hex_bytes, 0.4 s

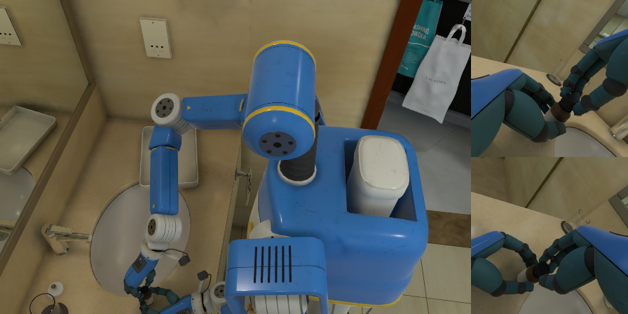R -257 1183 492, 0 100 0, -79 0 -62, 12, tips 10 35 124, 26 64 127, 6 59 126. L -254 1226 481, -83 21 51, 52 0 85, 24, tips 15 -24 125, 21 -63 125, 4 -63 125. Base. Camera 1274, 0 78 63, 100 0 0

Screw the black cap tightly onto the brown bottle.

80A817805800800800FFF7F07D780C80381980480280D80C800800800800800800E6B800800800800800800800800800800800800
